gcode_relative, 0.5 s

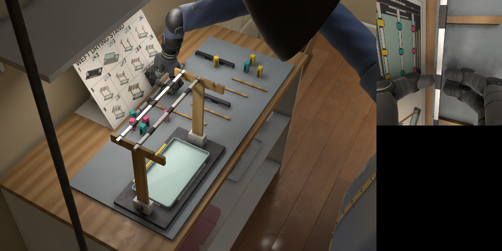R 957 -417 18, 20 -1 -98, -97 11 -20, 14, tips 0 -19 159, 15 18 160, -15 18 160. Base. Camera 248 908 1318, 29 -64 -71, -91 -41 0

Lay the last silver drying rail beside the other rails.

G91 G1 X0.0 Y0.0 Z0.0 A0.0 B0.0 C0.0 S5.9
M100 (thumb) 0.0 5.1 -1.4
M100 (index) 0.0 -5.4 -0.6
M100 (middle) 0.0 -5.4 -0.6
